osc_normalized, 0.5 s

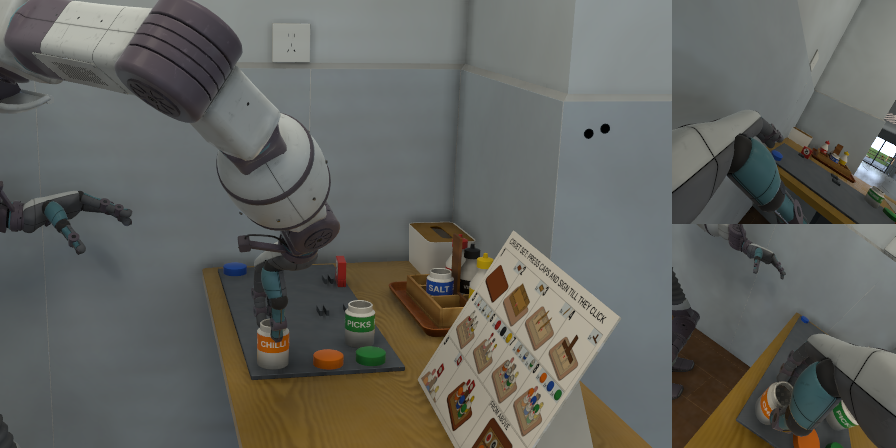R 372 -435 86, 1 5 -100, 46 89 5, 42, tips 21 23 153, 34 85 155, 9 87 155. L 372 115 136, 35 -85 -38, -92 -25 -29, 119, tips 21 14 152, 30 -130 154, 6 -130 154. Base. Camera -663 -1641 672, 68 69 -25, 72 -70 2

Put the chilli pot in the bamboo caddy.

[0.000, 0.001, 0.071, 0.000, 0.000, 0.000, 0.60, 0.006, 0.015, -0.003, 0.004, -0.008, -0.001, 0.000, -0.013, -0.003, 0.000, 0.000, 0.000, 0.000, 0.000, 0.000, -1.00, 0.000, 0.000, 0.000, 0.000, 0.000, 0.000, 0.000, 0.000, 0.000, 0.000, 0.000, 0.000]
